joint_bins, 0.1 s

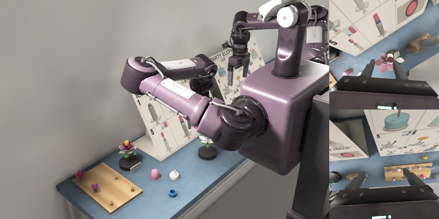R joints 138 58 -139 96 -81 22 118, 478 -389 197, 0 0 -100, 3 -100 0, 110. L joints 112 21 -102 120 -70 3 155, 394 -7 158, 19 -13 -97, -58 -82 0, 53. Torso joints 743. Base. Camera -390 903 922, 63 -59 -50, -70 -72 -3

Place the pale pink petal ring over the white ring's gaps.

128 128 128 128 128 128 128 255 126 119 129 127 127 125 136 115 128 128 128 128
